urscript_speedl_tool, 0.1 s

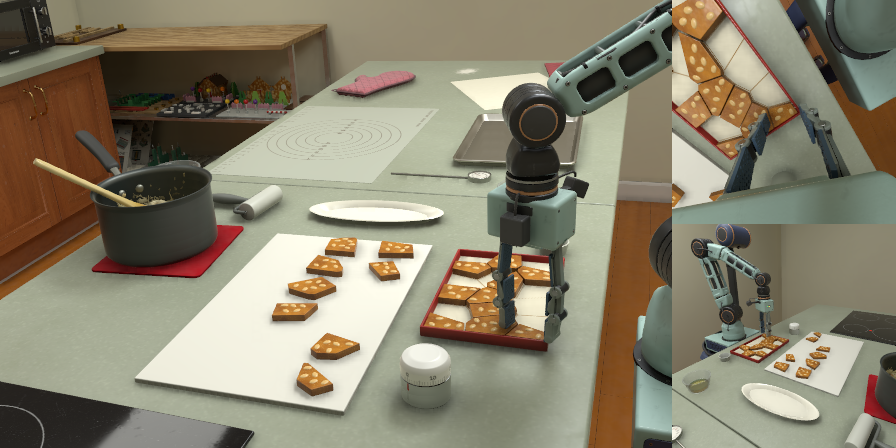R 218 532 875, 1 100 0, 75 -1 -67, 54. Base. Camera 574, -3 39 92, 100 8 0

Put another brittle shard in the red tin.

speedl(in_tool([0.000, 0.000, -0.039, 0.00, 0.00, 0.00]), a=5)
rq_move(143)
set_base([0.000, 0.000, 0.00])
